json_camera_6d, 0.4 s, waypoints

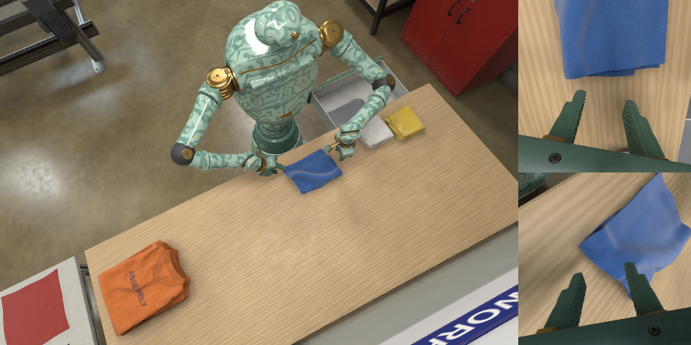R 97 -13 1410, 69 17 70, 71 -34 -62, 45. L 370 -85 1351, 6 36 93, -20 -91 37, 43. Base. Camera 2189, -9 -36 -93
{"right": {"position": [0.097, -0.013, 1.410], "rotation": [-0.133, -0.925, 0.357, 0.709, -0.340, -0.618], "gripper": 0.045}, "left": {"position": [0.370, -0.085, 1.351], "rotation": [-0.979, 0.205, -0.022, -0.199, -0.909, 0.367], "gripper": 0.043}, "base": [0.000, 0.000, 0.000]}

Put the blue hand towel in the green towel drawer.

{"right": {"position": [0.101, -0.023, 1.398], "rotation": [0.036, -0.935, 0.353, 0.835, -0.166, -0.525], "gripper": 0.045}, "left": {"position": [0.358, -0.109, 1.374], "rotation": [-0.999, 0.005, 0.036, 0.009, -0.923, 0.384], "gripper": 0.046}, "base": [0.000, 0.000, 0.000]}
